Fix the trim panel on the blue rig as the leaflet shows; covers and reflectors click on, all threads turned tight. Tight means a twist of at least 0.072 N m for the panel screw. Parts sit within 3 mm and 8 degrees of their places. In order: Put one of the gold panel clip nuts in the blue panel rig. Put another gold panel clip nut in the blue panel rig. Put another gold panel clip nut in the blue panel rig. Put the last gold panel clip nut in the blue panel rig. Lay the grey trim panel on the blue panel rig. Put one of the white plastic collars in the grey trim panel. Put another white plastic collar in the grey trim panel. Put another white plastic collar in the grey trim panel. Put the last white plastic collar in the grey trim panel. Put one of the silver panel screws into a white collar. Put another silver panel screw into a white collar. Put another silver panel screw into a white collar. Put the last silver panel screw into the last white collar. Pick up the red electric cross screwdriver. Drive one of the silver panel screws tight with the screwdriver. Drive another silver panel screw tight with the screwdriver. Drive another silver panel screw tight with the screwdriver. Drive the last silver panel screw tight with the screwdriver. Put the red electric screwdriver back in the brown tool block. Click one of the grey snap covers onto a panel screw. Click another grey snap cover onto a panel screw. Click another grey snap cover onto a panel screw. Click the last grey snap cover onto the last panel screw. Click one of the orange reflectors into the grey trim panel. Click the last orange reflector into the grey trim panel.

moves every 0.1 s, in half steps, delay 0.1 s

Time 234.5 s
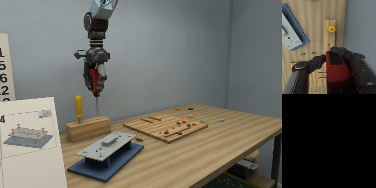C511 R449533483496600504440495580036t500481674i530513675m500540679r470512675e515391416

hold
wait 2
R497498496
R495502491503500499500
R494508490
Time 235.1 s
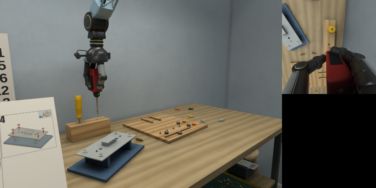C511 R449533483496600504440494580036t500481674i530513675m500540679r470512675e515391416

R493512492
R496514498
R500516500
R501516498
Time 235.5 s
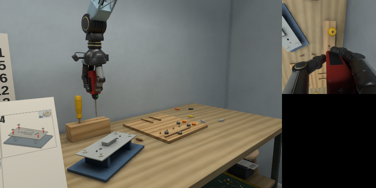C511 R447535481496600505440494580036t500481674i530513675m500540679r470512675e514393414

R501518498
R500524500
R502532501
R501538498
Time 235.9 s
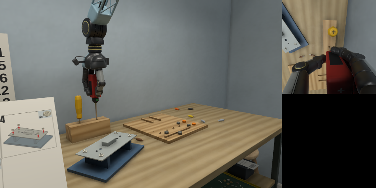C511 R447540481496600505440494580036t500481674i530513675m500540679r470512675e513397415

R504550497
R500556500
R499536502
R501520498
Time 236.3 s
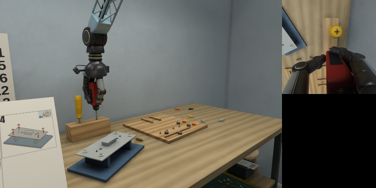C511 R447549481497600505440494580036t500481674i530513675m500540679r470512675e512403416

R501516498
R500510500
R500504500
R500500500
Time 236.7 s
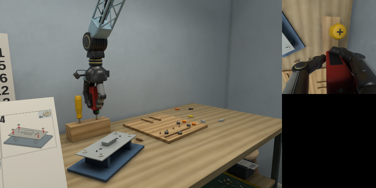C511 R447554481496600505440494580036t500481674i530513675m500540679r470512675e511407417

hold
hold
hold
R503500499500500500500t500512495m500484497r500498499
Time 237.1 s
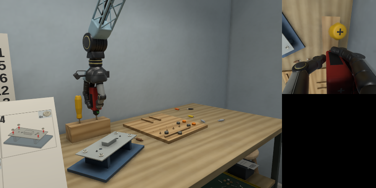C511 R447554481496600505440494580036t500481674i530513675m500540679r470512675e511407417

Rt500504499i500499500m500495500r500499500
R500498500t500499500i500501500m500500501r500501500
Rm500501500
Rt500499500i500501500r500501500
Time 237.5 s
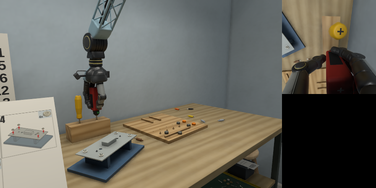C511 R448554481497600505440494580039t500480674i530514675m500542680r470512675e511407417

Ri500502500m500500499r500502500
Rt500497500i500504500m500502500r500504500
Rt500489500i500513501m500506499r500513501
Rt500485501i500521502m500510499r500521502
Rt500484501i500526502m500513498r500526502
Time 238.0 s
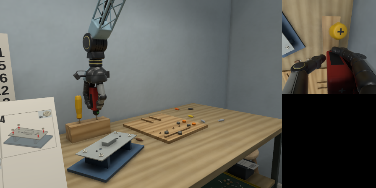C511 R448554481497600504440495580046t500476674i530517675m500545679r470515675e511408417

Rt500485501i500529501m500514499r500531501
Rt500486501i500528500m500512500r500531500
Rt500488500i500514500m500507500r500517500
Rt500492500i500500501m500501500r500500501
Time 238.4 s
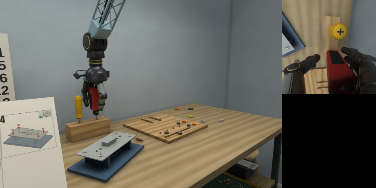C511 R447554481496600505440494580080t500458676i530550677m500561678r470550677e511407417

Ri500493501m500498500r500492501
R500492500m500497500
R500482500i500496500m500497500
R500466500m500497500
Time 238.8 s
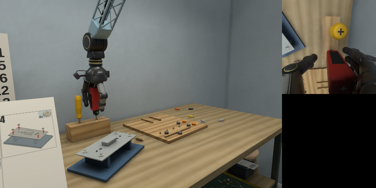C511 R447553481496600505440494580088t500451676i530549678m500562678r470549678e511407417

R500450500m500497500r500499500
R500428500m500496500
R500414500
R499410502m500497500
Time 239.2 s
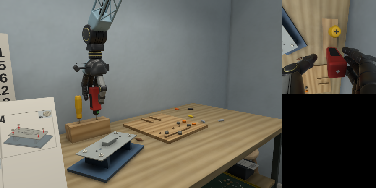C511 R447544481496600505440494580085t500450676i530548678m500558678r470548678e513399416

R504416502m500497500
R515428505m500497500
R529438509497500496500m500497500
R544452514492500494500m500497500
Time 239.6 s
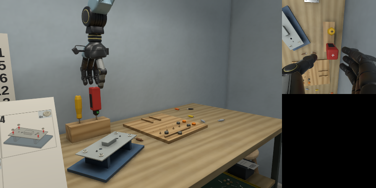C511 R448526481496600505440493580081t500450676i530548678m500555678r470548678e516386413

R548464516488502492500m500496500
R532482511
R512494503495500496500m500497500
Rm500497500
